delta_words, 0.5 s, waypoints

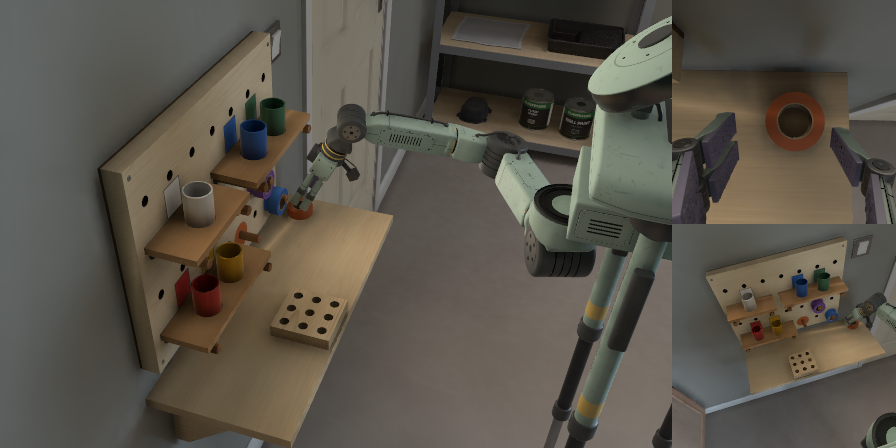R -56 1024 1494, -43 89 14, 30 0 95, 79. Base. Camera 1100, 1 60 80, 100 -2 0

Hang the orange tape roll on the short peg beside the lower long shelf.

R left 2 down 11 away 12 tipnear 2 cw 1 tipright 7 B500500500
